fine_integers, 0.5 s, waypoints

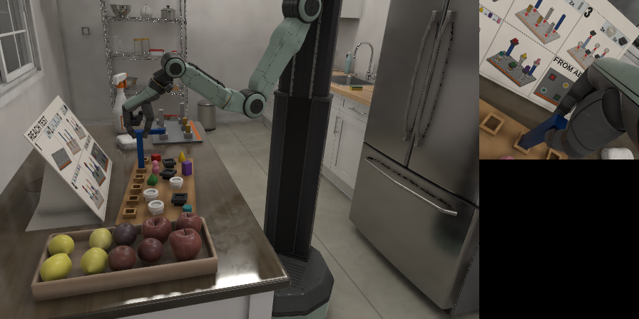R 571 -397 1066, 0 0 -100, 54 -84 0, 5, tips 19 37 148, 21 71 150, 8 52 88, -14 48 78. Base. Camera 1481 362 1462, -85 -36 -39, -40 91 4
57148,-39748,106617,-30148,-8752,-49,540,1916,3707,14847,2129,7122,14983,831,5192,8764,-1361,4848,7800,0,0,0

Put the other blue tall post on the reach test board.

57064,-39823,109252,-30228,-8620,64,0,2113,5531,14344,2435,5385,14380,837,5177,7984,-1359,4952,7121,37,1,2
